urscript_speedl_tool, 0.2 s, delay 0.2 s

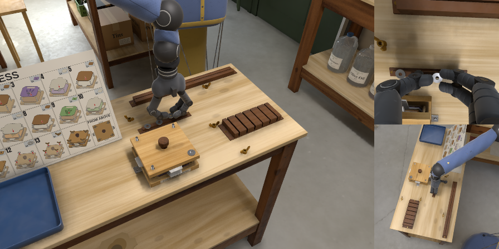R -61 740 797, 0 100 1, 90 0 44, 11, tips 0 -18 158, 15 15 160, -15 16 160. Base. Camera 1626, 0 70 71, 100 0 0

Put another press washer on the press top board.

speedl(in_tool([-0.146, -0.042, -0.139, 0.00, 0.00, 0.00]), a=5)
rq_move(255)
set_thumb([0.000, 0.000, 0.000])
set_index([0.000, 0.000, 0.000])
set_middle([0.000, 0.000, 0.000])
set_base([0.000, 0.000, 0.00])
